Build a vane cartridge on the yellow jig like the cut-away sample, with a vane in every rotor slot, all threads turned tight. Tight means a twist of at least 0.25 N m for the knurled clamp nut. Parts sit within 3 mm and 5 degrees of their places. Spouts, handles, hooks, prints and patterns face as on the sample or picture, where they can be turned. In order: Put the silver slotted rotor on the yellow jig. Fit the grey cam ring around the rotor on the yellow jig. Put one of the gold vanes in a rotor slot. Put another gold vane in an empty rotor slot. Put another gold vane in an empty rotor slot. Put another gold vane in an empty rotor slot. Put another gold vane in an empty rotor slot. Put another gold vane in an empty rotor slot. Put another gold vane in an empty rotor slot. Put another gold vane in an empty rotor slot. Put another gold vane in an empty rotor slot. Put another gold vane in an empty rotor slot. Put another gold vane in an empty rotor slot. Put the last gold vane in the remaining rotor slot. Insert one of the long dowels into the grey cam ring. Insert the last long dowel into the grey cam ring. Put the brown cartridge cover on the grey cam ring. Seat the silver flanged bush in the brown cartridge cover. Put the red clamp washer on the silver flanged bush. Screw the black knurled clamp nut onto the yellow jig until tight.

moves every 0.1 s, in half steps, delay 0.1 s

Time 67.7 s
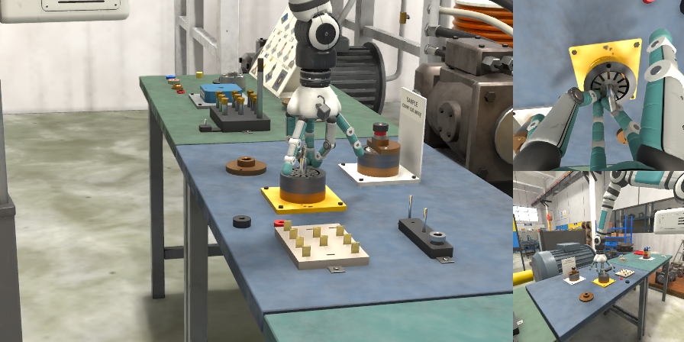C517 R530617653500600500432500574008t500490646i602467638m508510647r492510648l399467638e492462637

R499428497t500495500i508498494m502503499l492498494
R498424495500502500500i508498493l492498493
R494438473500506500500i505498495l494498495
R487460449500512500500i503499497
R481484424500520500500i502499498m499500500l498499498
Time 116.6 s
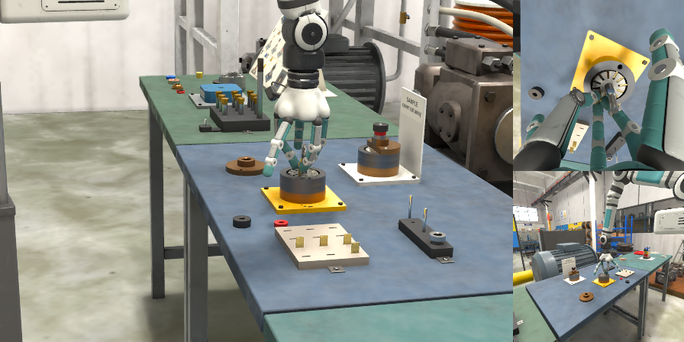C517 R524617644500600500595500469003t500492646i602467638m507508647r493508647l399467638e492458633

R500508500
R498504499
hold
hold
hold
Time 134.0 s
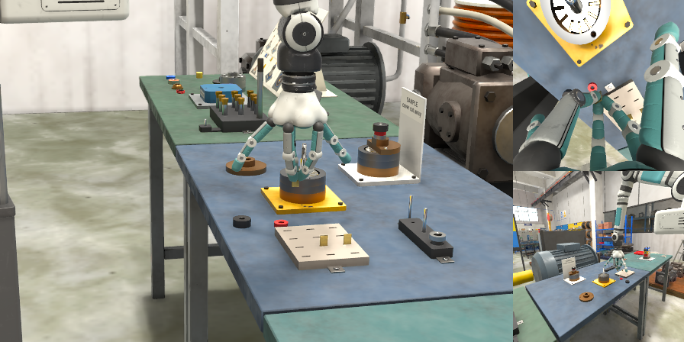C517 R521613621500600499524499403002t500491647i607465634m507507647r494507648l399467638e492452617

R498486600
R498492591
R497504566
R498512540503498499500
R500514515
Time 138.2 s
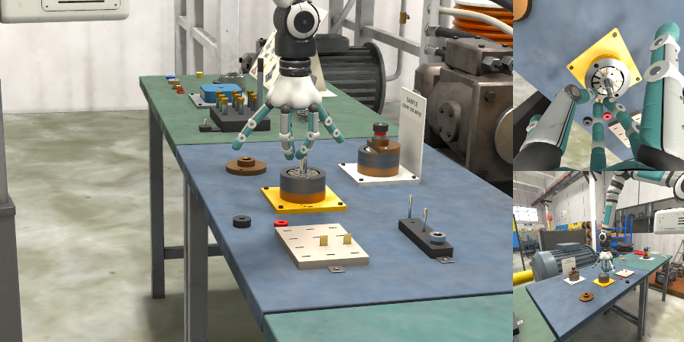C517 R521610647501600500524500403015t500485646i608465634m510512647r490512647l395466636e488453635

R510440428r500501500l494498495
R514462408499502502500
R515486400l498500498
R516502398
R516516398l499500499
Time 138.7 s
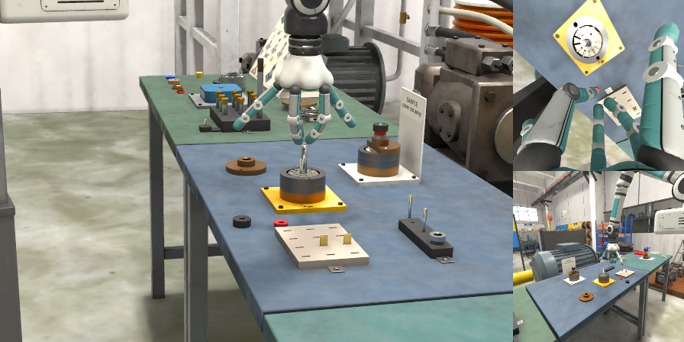C517 R524599625500600501524501403018t500484646i607465634m510514647r490514647l388464630e484443620

R516524398
R513532401
R513538405
R513546410498502499500
R513554414
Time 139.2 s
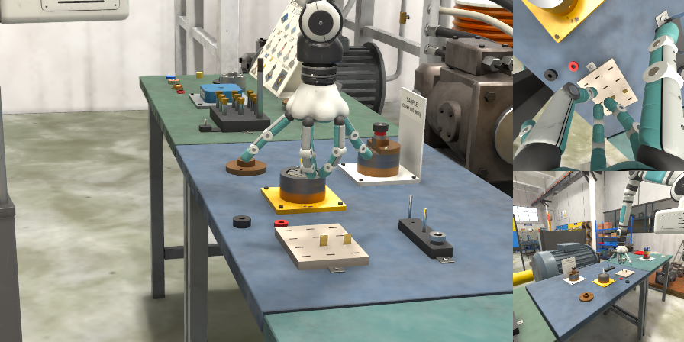C517 R528608599500600501523501403017t500484646i607465634m510514647r490514647l387464629e490449603

R510562422
R507568433
R505566459
R502558481
R499538493
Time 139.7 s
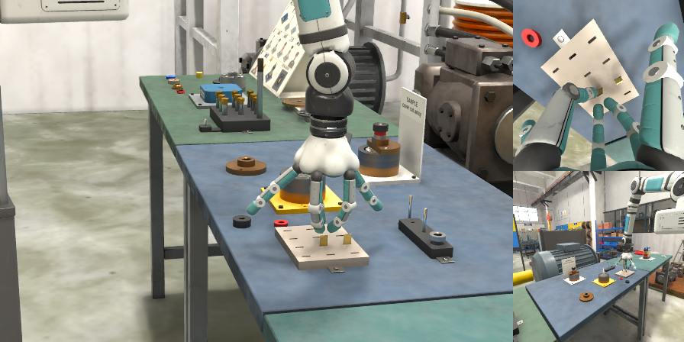C517 R531626582499600500523501403017t500484646i607465634m510514647r490514647l387464629e497466590

R498518499
R497504501
R497500501
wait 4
R497498501
R497498503
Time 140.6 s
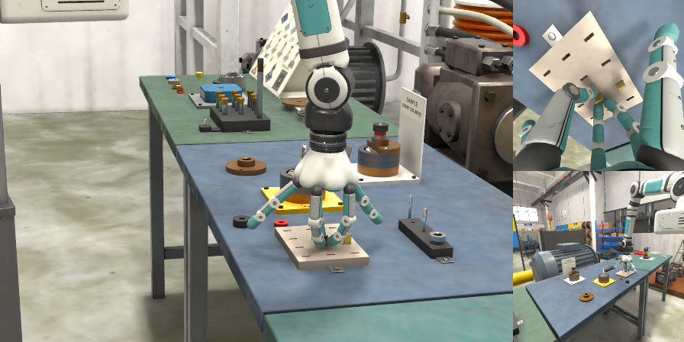C517 R531630581500600500523500403017t500484646i607465634m510514647r490514647l387464629e499471589

hold
hold
hold
Rt500503501i506498495m497497500r503497500
Rt500504501m497495500r504495500
Rt500505500m496495500
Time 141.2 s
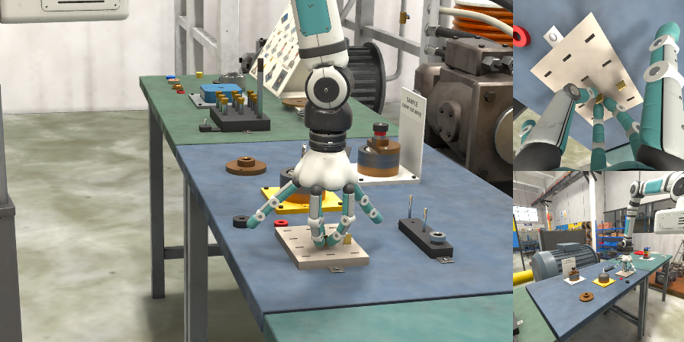C517 R531630582500600500523500403015t500485647i609465633m509512647r491513647l387464629e499471589

Rt500506499m496495499r504495499
Rt500506499m496495499r504495499
Rt500505500m495494501r505494501
Rt500501500m496496501r505494501
Rt500503497i500500499m496496496r503497496l502501502
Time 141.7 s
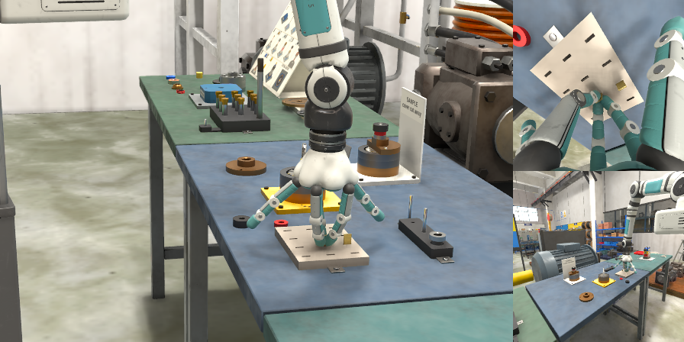C517 R531630582500600500523500403003t500491648i611464631m507508650r493508650l387464629e499471589

R498498499i498501502l505502505
R498496499i497501502l506502505
R497486501i498500501l506501505
R497476501t500502499i499500501m497497497
R500468500i495502504l504501503
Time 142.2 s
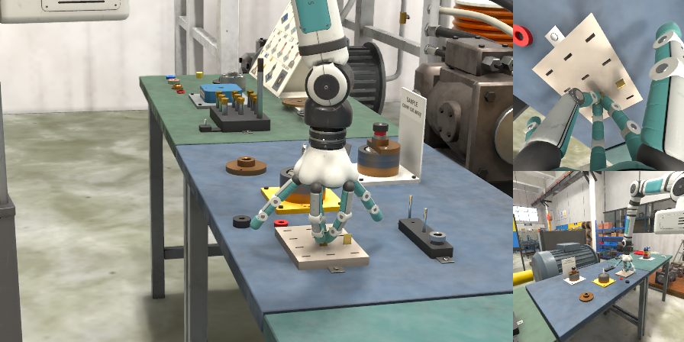C517 R531628582500600500523500403003t500492646i607465634m506507648r493508647l394465635e498470589

R500468500i495502504l502501502
R497474501i498501502
R497484501i498500501
R498490499i499500500l498500498
Ri500500499
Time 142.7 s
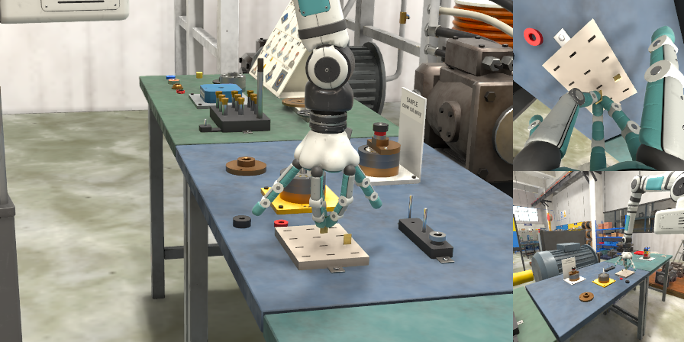C517 R531622582500600500523500403003t500491646i603466637m506507647r493508647l396466637e496464589

R498498499i499500500
hold
hold
R498496506
R497490512500504500500
R494480530500508500500
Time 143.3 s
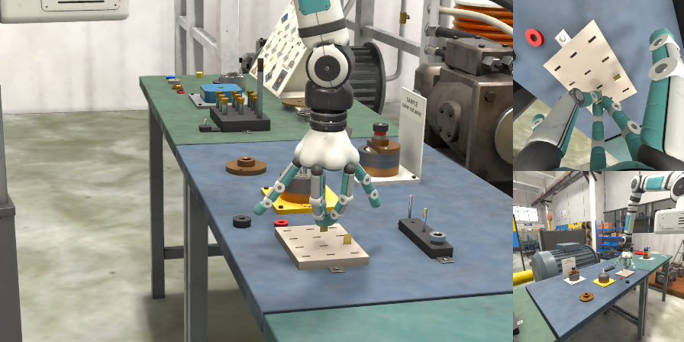C517 R531621582500600500522500403003t500491646i602467637m506507647r493508647l398467638e496463590

R488468552500512500500
R486456572501516498500
R484448587500518500500
R483446593500520500500
R483448595500522500500
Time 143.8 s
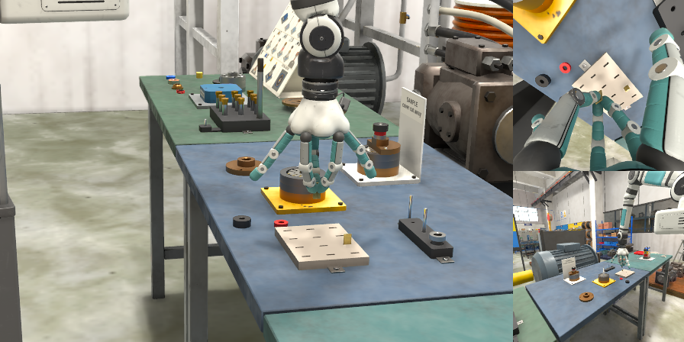C517 R528611600500600500508500400003t500491646i602467637m506507647r493508647l398467638e493454601

R483448595502522501500
R483450595502522501500
R482454597502522501500
R484456598502522501500
R483462599500522500500
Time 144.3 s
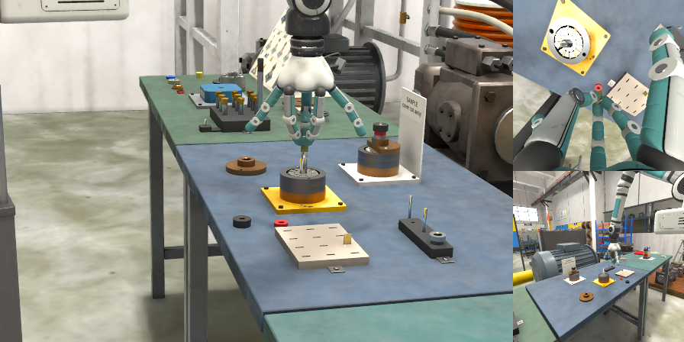C517 R524598627500600500487500401003t500491646i602467637m506507647r493508647l398467638e485442618

R482472597500524500500
R483492589502522501500
R487514575502518501500
R493546545502510501500
R497572516
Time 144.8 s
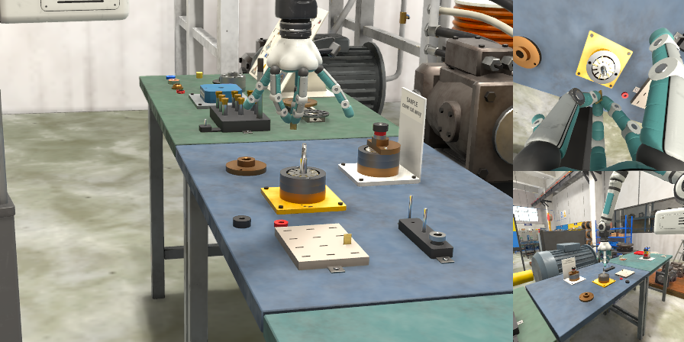C517 R520596651500600499469499405003t500491646i602467637m506507647r493508647l398467638e479440633

R498578499
R500566496
R499542497501500498500
R497520497
R499506497
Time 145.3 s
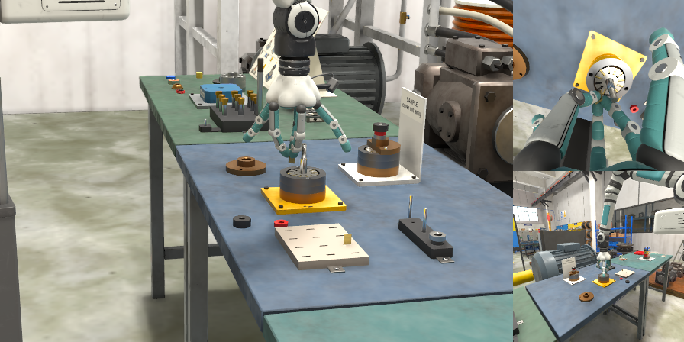C517 R520613652500600500468500405003t500491646i602467637m506507647r493508647l398467638e487454638

hold
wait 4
R500498496
hold
hold
hold
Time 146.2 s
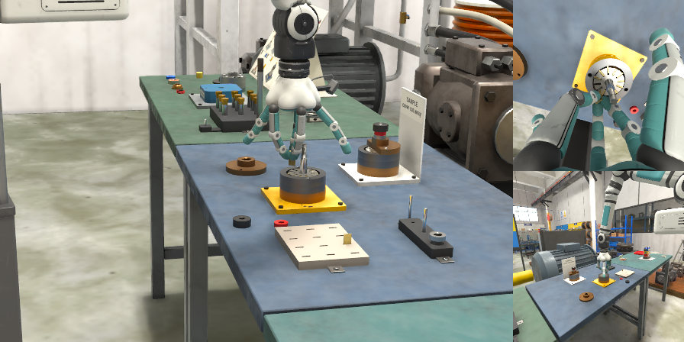C517 R520613651500600500468500405003t500491646i602467637m506507647r493508647l398467638e488455637

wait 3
R497506497
R497514497
R499514497
R499510497
R499510497
R499514497
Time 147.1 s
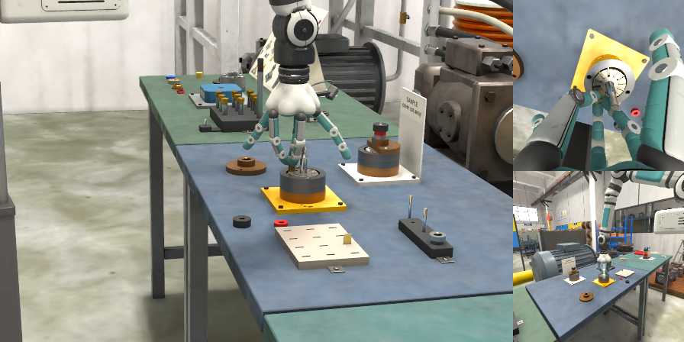C517 R520616651500600500468500405003t500491646i602467637m506507647r493508647l398467638e489457638

R499512497
R501510498
hold
hold
hold
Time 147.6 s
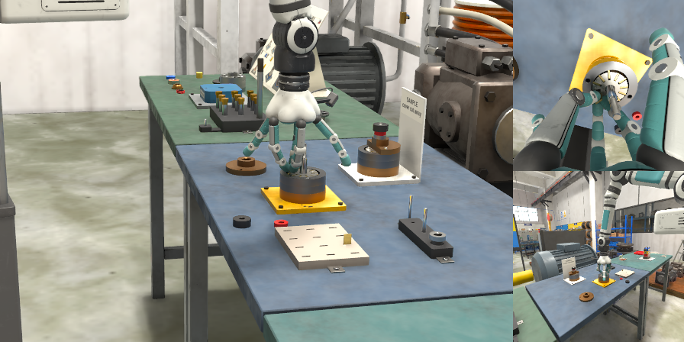C517 R520620651500600500468500405003t500491646i602467637m506507647r493508647l398467638e490460638

Rm498498498r503498498l496498497
R498496499t500501500m499499500r501499500l499499499
Rt500499500m500501500r500501500l500501500
Rl501501501
R499494497t500499499m501501499r499501499l502501502
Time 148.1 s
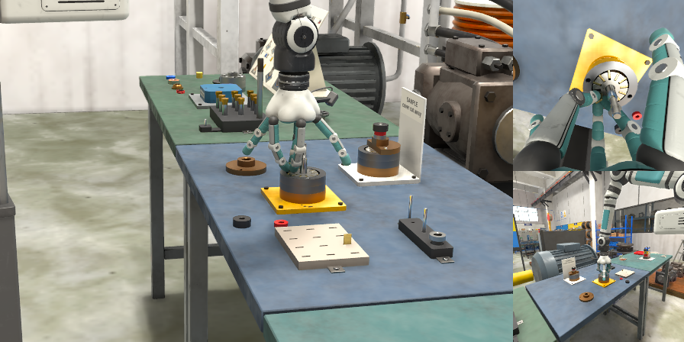C517 R520619651500600500468500405004t500491646i602467637m507508648r493508648l397467638e490460638

R499486497t500499500
R499464497t500497500m502502500r498503500l501500500
R500442496t500494500i504499497m503505500r497505500l495498496
R500424489500498500500t500495501i507498495r498504500l492497493
R506416476500496500500i507498495l491497493
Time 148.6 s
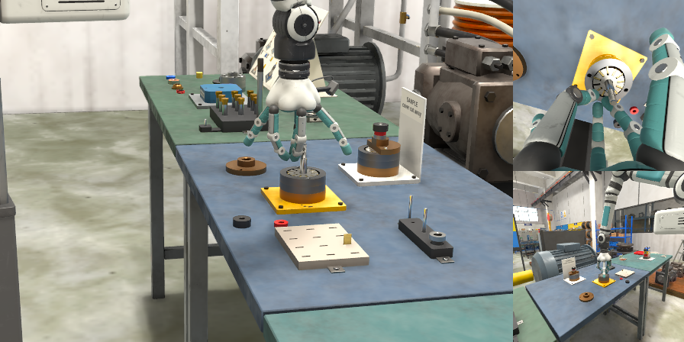C517 R520612651500600500468500405011t500487646i602466637m509510647r491511647l398467638e487454637

R515428450500490500500i506498496r500501500l493497494
R522452424500482500500t500499500i505499496m500501500
R527478409499478502500i503499497l498499498
R530496402499478502500
R531512400500478500500
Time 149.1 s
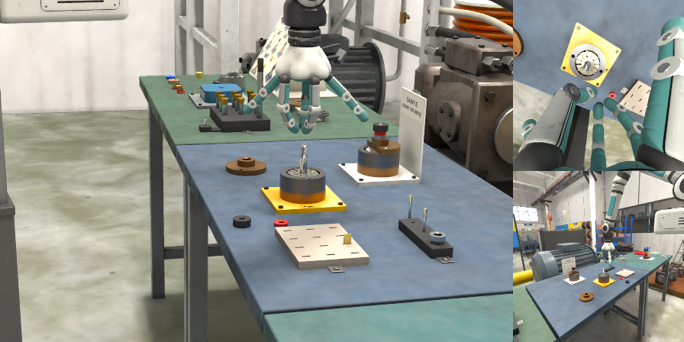C517 R525597636500600500480500402017t500484647i612464630m510514647r490513647l388463630e483442625

R528522401500478500500l499500499
R528528405498478499500
R527534407498478499500
R527538409498478499500l498499498
R526542411500478500500
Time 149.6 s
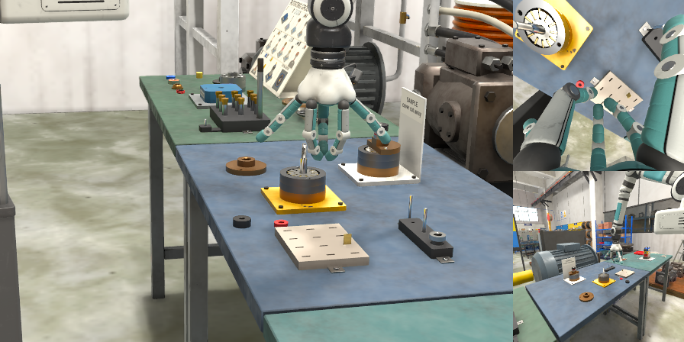C517 R533603610500600500501500400017t500483647i612463629m510514647r490513647l389464631e490448609

R524548415500480500500
R524554419499482497500l499500499
R521560431499484497500
R514562447498488499500
R506560472498494499500
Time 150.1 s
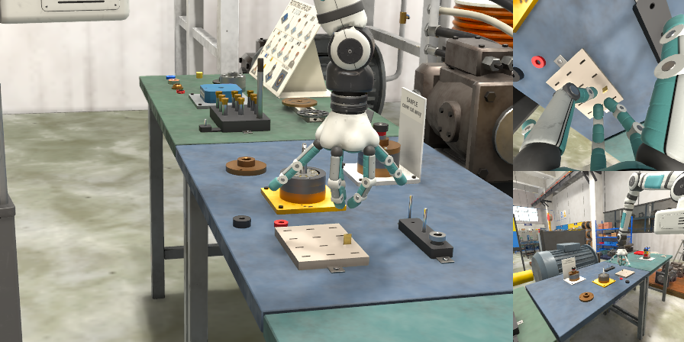C517 R540618587500600501520501402017t500483647i612463629m510514647r490513647l388464630e497463594

R501552492l498499498
R498534499
R497516501
R497504501
hold
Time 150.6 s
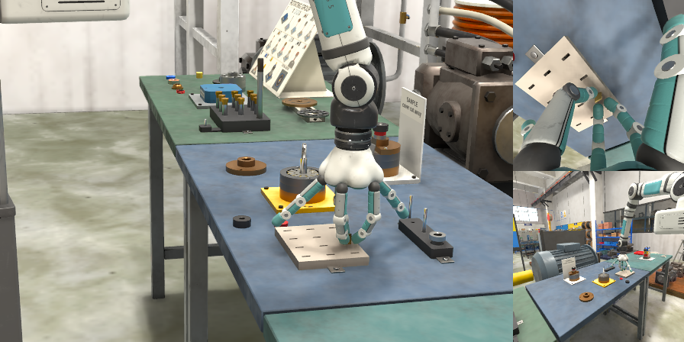C517 R542630584500600500522500402017t500483647i612463629m510514647r490513647l387463629e500474591

hold
hold
hold
R497498503
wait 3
Rt500504500m498497500r503497500
Rt500505500m497496500r503496500
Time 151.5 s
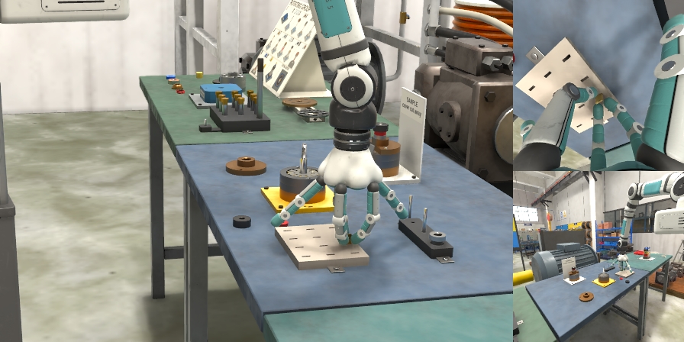C517 R541630584500600500522500402017t500483647i612463629m510514647r490513647l387463629e500474592

Rt500505500m497496500r503496500
Rt500505500m496495500r504495500
Rt500505500m496495500r504495500
Rt500505500m496495500r504495501
Rt500501499m495494501r505494501
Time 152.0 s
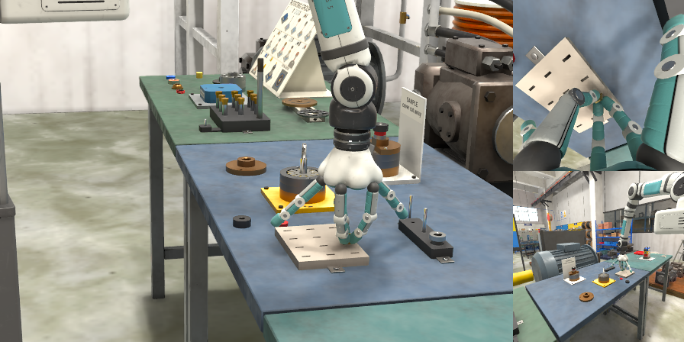C517 R541630584500600500522500402005t500491647i612463629m507509648r493508648l387463629e500474592

Rt500503497i498501502m496496496r504496496l502501502
R498498499i496501503l504501504
R497496501i496502504l505502504
R497486501i496501504l504501504
R497476501t500503499i496501503
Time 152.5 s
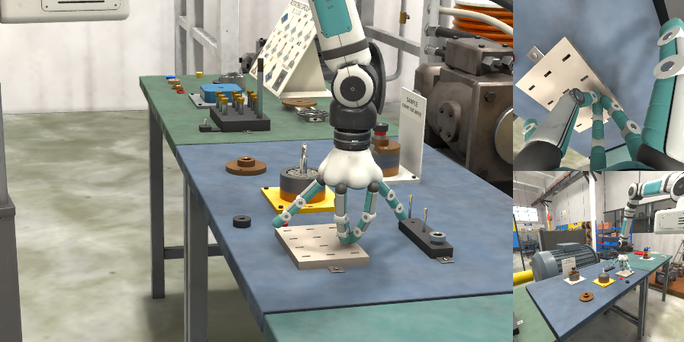C517 R541629584500600500522500402003t500491646i609464632m506507648r493507648l390464632e500474592

R498470499i494502505
R500466500
R498472499i496501503l501501501
R498484499
R497492501
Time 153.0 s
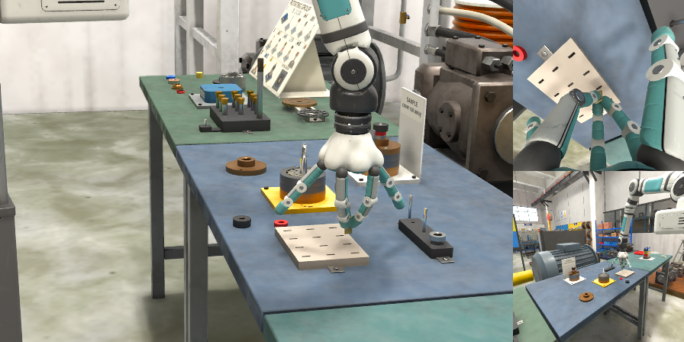C517 R541622584500600500522500402003t500491647i603466637m506507647r493507648l393465634e498468592

hold
hold
Rm497497498
hold
R498496499
R497492501
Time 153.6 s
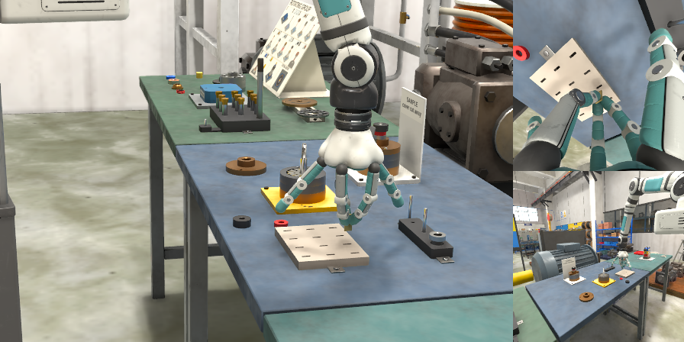C517 R541622584500600500522500402003t500491647i602467638m506507647r493507648l394466635e498467592

R496480509500504500500
R492464523500510500500
R486450542500518500500
R481444564500526500500
R477444577500532500500
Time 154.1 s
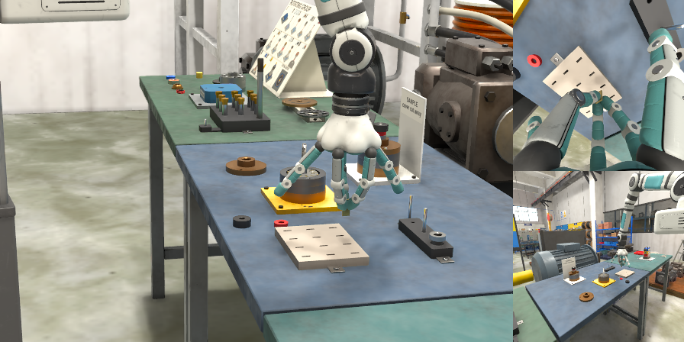C517 R540615589500600500515500401003t500491647i602467638m506507647r493507648l394466635e496460596

R475446583500536500500
R474450585502538501500
R473454587502540501500
R474458589500540500500
R473460591500540500500
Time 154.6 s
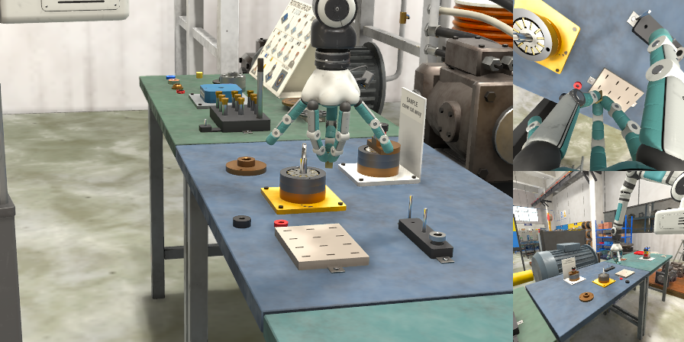C517 R534601612500600500480500402003t500491647i602467638m506507647r493507648l394466635e488447610

R473464593502540501500
R470470594502542501500
R470478594502542501500
R472484595502542501500
R475500587502540501500
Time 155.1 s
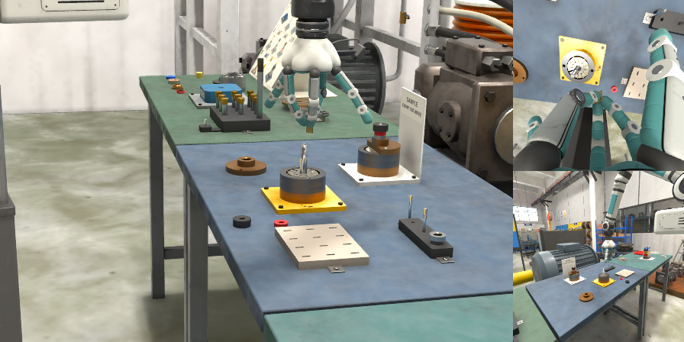C517 R526592638500600500445500417003t500491647i602467638m506507647r493507648l394466635e480439625

R480522572500534500500
R486548548500524500500
R493570521
R497576501
R500568496503500499500
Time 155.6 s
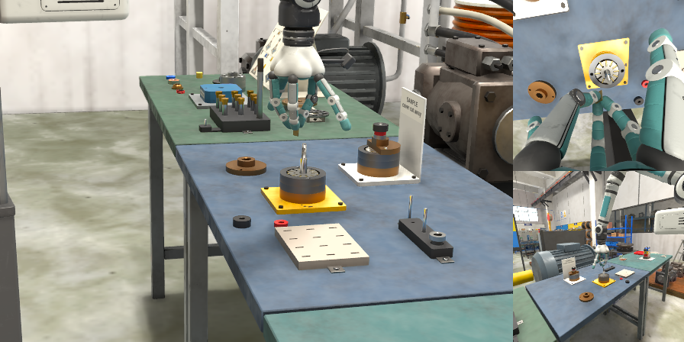C517 R522601654500600499425499434003t500491647i602467638m506507647r493507648l394466635e482447637

R499550497
R499526497
R499510497
hold
hold
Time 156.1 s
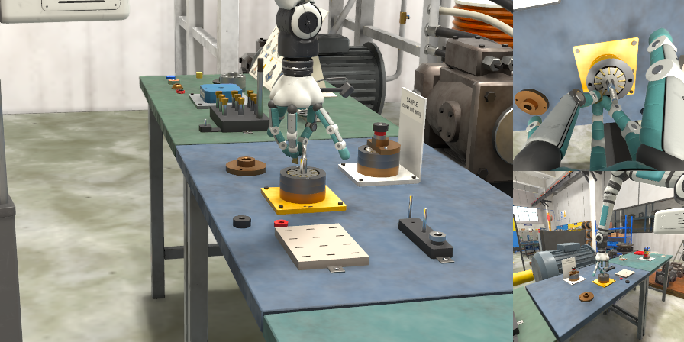C517 R522613654500600500425500434003t500491647i602467638m506507647r493507648l394466635e488456639

hold
hold
hold
R500498496
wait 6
R499506497
R497512497
